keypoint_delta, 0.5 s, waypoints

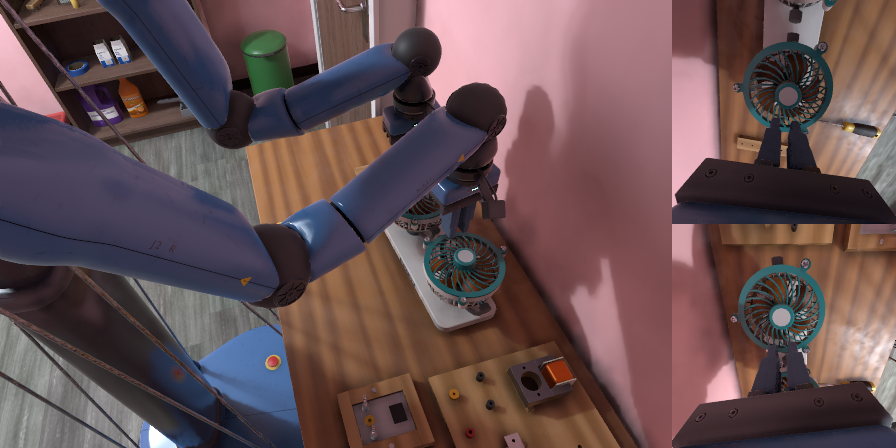R 148 588 477, 0 100 0, -91 0 -41, 14. L 92 596 643, 0 100 0, -97 0 -25, 14. Base. Camera 768, -6 76 64, 100 8 0

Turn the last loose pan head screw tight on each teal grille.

R464508508472500519528500480 L465514507522499476480500523 B500500500
